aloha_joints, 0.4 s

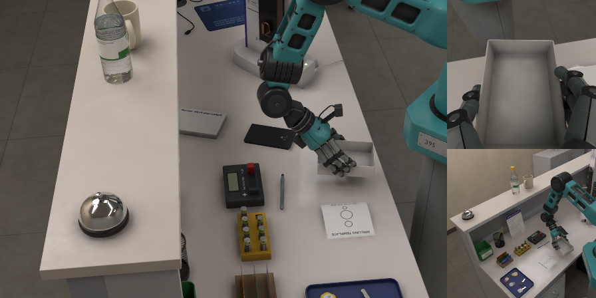R joints 46 56 111 -14 59 -75, 255 -174 824, -41 59 -69, 80 60 4, 86, tips 0 -52 122, 19 45 123, 0 49 123, -19 48 123. Camera 1356 502 1894, -56 -54 -63, -66 75 -5
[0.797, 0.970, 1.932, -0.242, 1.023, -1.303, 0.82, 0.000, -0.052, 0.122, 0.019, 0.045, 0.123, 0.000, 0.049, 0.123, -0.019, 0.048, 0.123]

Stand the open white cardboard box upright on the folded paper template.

[0.923, 0.976, 2.062, -0.624, 0.682, -0.703, 0.68, 0.000, -0.046, 0.123, 0.019, 0.043, 0.123, 0.000, 0.044, 0.123, -0.019, 0.043, 0.123]
